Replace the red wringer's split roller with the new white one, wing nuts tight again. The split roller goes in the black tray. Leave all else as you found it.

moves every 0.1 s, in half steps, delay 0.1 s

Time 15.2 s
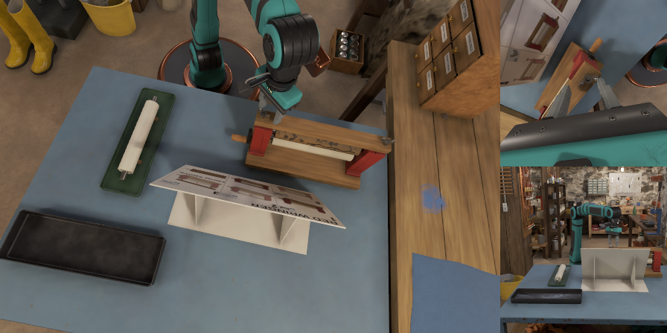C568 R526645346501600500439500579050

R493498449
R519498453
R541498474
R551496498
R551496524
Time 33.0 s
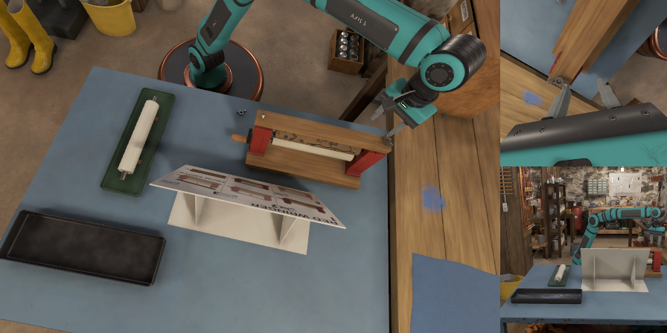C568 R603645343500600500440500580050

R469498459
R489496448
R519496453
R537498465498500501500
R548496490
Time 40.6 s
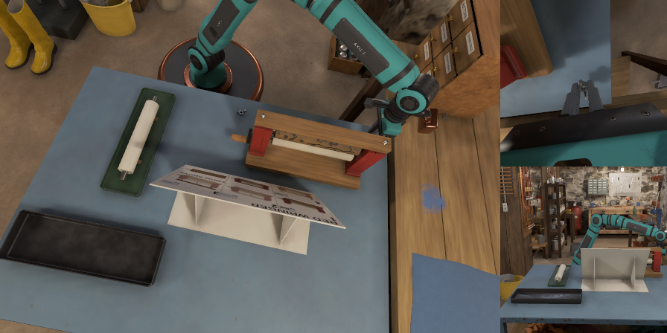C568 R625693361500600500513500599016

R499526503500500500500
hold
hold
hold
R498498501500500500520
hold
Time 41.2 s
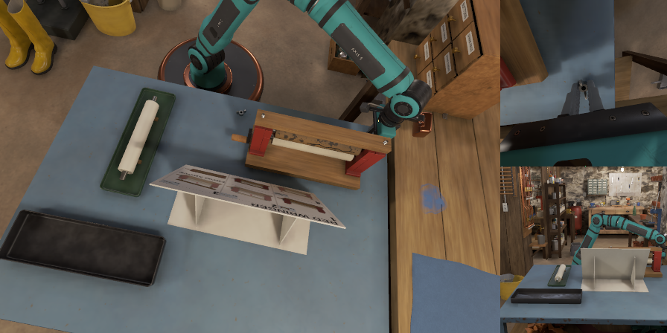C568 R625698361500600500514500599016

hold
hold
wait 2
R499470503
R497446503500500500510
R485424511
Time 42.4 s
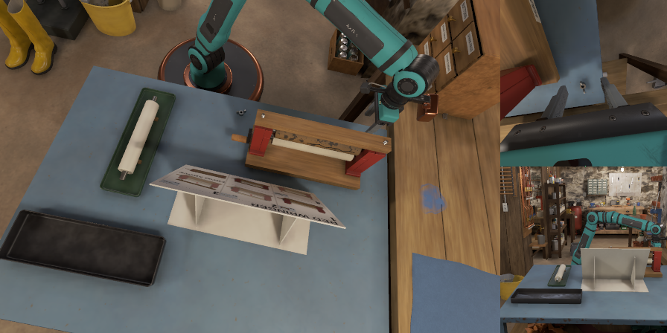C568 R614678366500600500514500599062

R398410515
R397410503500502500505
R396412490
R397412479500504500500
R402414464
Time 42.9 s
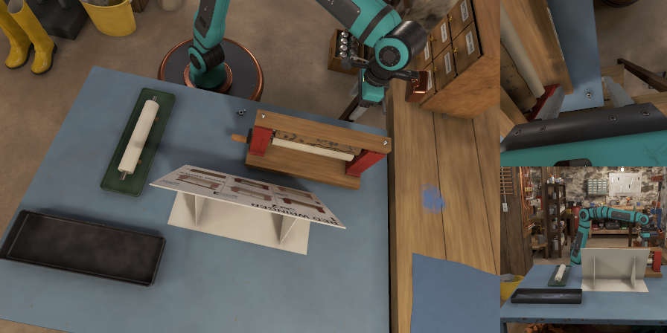C568 R592659367501600500516500599075

R404416449
R413420435499502503500
R420426423
R430432412499502503500
R439442409
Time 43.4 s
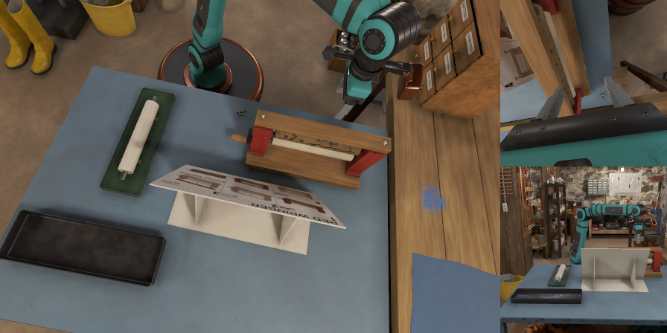C568 R573641354500600500517500598075

R455460419500502500500
R470478439
R483490466
R494494485
hold
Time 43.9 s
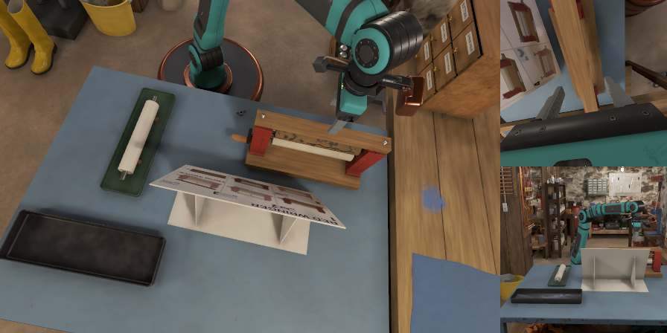C568 R565635340501600500519499598075

hold
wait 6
R497526503500500500485
R497554503
R497576503
R499578503
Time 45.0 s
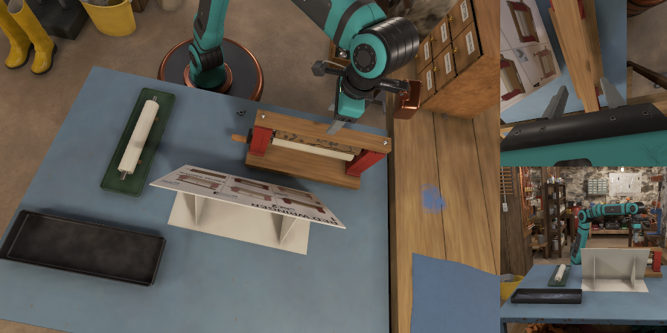C568 R565639339500600500519500598060

R499568503
R499552503
R499530503
hold
hold
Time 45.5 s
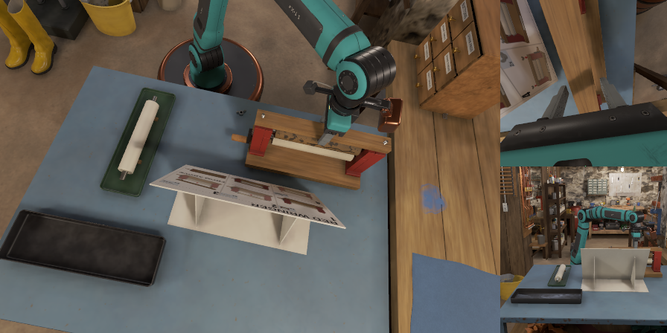C568 R565653339500600500519500598060

R499496503500500500460
R499496503500500500460
R499496503500500500460
R499498503498500501460
hold
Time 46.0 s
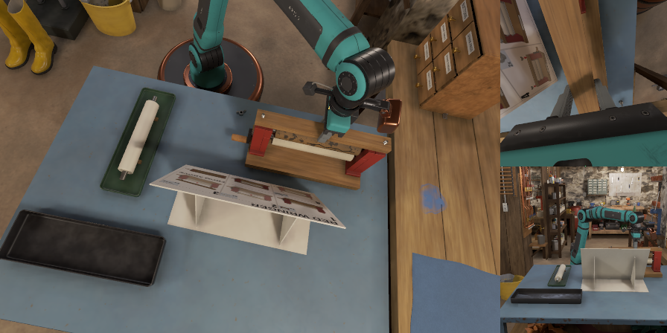C568 R565654339500600500519500598039

hold
hold
R499480503
R499460503
R497442503
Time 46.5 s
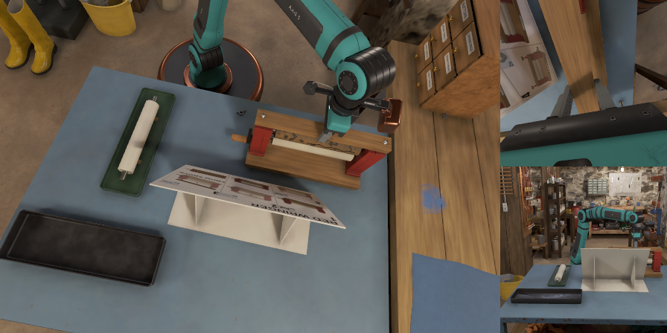C568 R565653339500600500519500598039

R497434503500502500500
R493426505500506500500
R484418509500512500500
R457412523500520500500
R427416538500526500500
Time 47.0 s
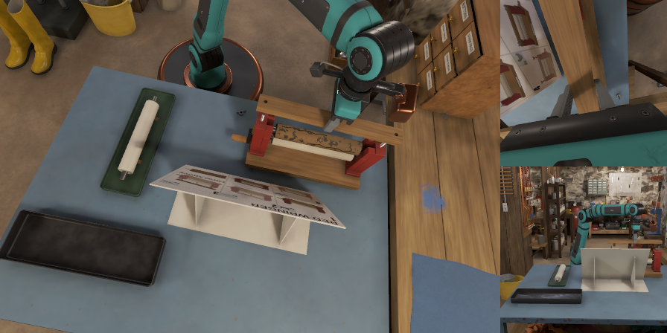C568 R563638340500600500523500597039

R399434549499530498500
R384454554499530498500
R374478552500530500500
R371492549501530502500
R369504545501530502500
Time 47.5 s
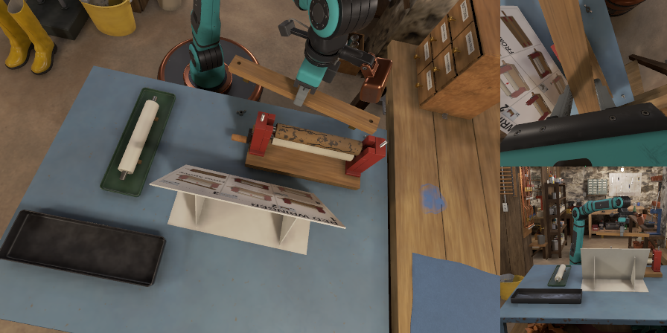C568 R541627350501600500544500590039

R368510541500530500500
R368516537500530500500
R366522533500530500500
R367526530499530503500
R368530526499530503500
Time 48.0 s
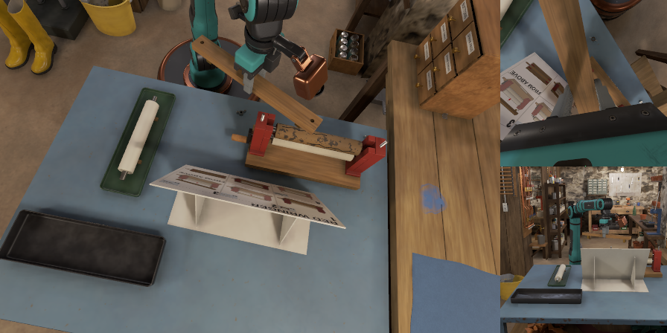C568 R512631358501600500564499577039

R369532523499530503500
R367534520501530502500
R367536515501530502500
R367538513501530502500
R369540510499530503500
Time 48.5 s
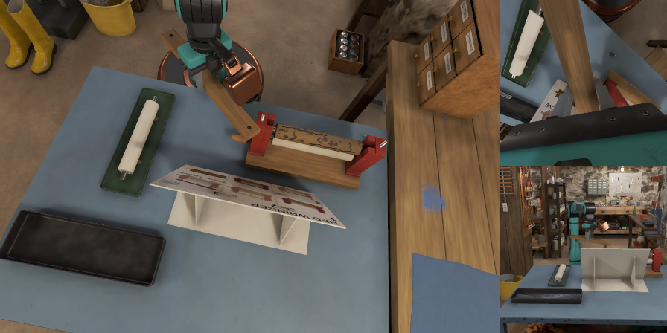C568 R483639363501600500580499560039

R369542508499530503500
R369544504499530503500
R369546499501530502500
R370548497501530502500
R371550494501530502500
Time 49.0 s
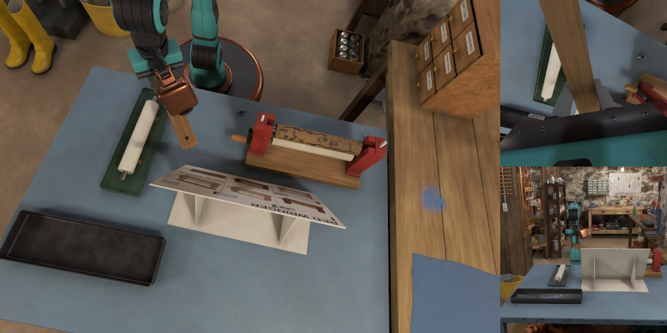C568 R455649364501600500592499539039

R372552491499530503500
R372550490499530503500
R374552486501530502500
R376554483501530502500
R376558479501530502500
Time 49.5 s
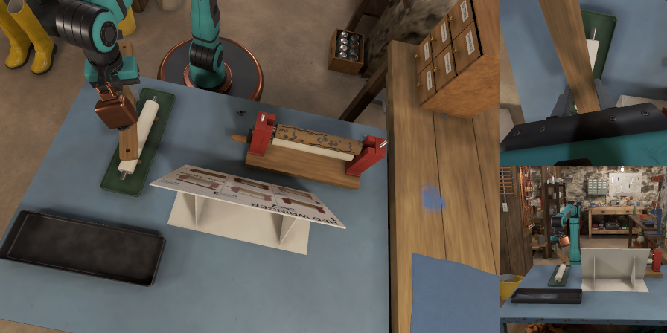C568 R427661362501600500599499517039

R377558476499530503500
R380560473498530501500
R383562471500530500500
R391566468501528502500
R402568468501526502500
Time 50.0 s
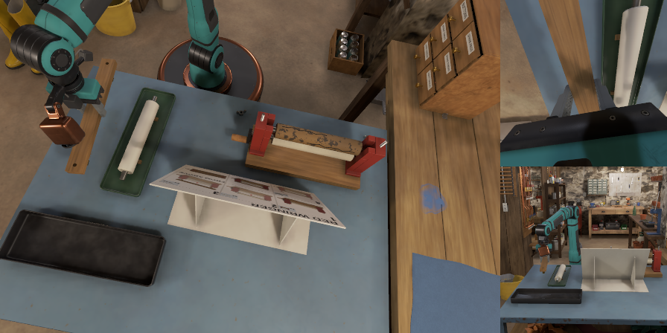C568 R401675357501600500600499493039

R431566475499520503500
R461562486499512503500
R485554496
R497544499
R502528499500500500500
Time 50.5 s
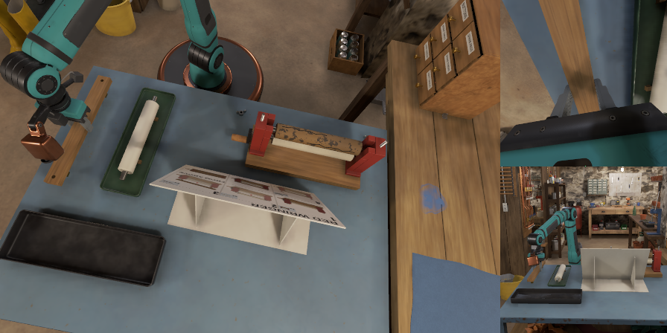C568 R389689353500600500598500482039

R502512499
hold
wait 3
R503498501
R504498500
hold
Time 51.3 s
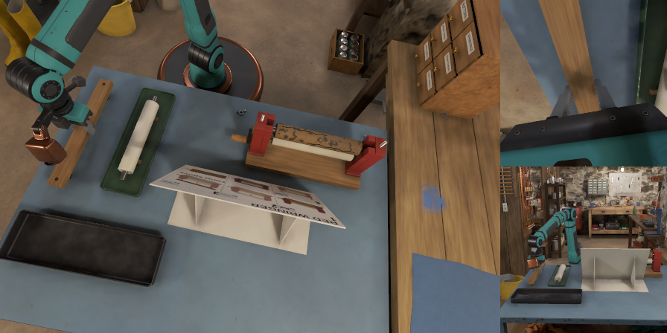C568 R389692353500600500598500482039

hold
hold
hold
R501496502
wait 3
R503498501500500500520
hold
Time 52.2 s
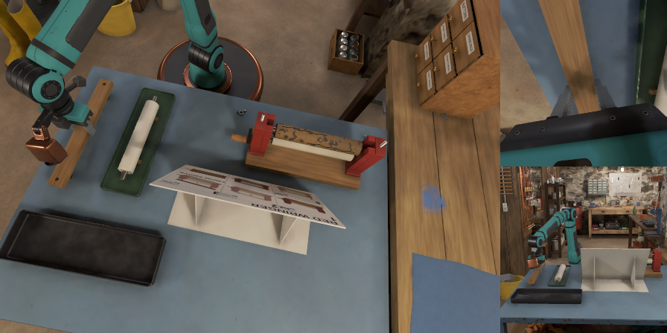C568 R389692352500600500598500482039

hold
hold
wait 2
R501474502
R504450500500502500503
R513430501500506500500
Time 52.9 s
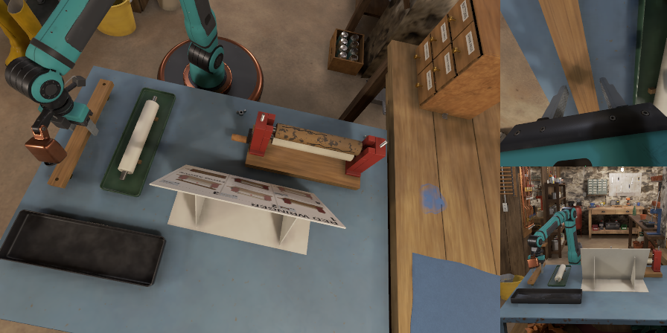C568 R389690352500600500598500482059

R530430500500510500500
R560432498500518500500
R590436496500524500504
R611440494500530500500
R621444494500532500500
